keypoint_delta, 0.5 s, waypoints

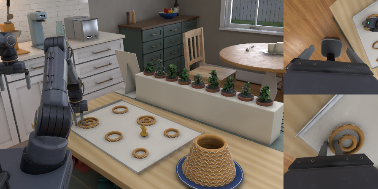R -369 712 1399, 0 100 0, 99 0 16, 22. L -611 453 1277, 0 100 0, 100 0 8, 110. Base. Camera 728, -2 37 93, 100 4 0

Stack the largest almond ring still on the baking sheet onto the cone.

R499499500522500504479500497 L500500500 B500500500
